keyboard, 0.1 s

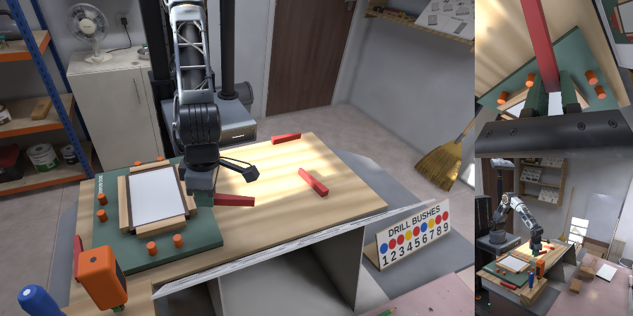R -64 449 415, 0 100 0, -9 0 -100, 20. Base. Camera 1420, 1 63 78, 100 -1 0

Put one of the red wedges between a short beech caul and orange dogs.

> a25 f1 s11 q4 x6
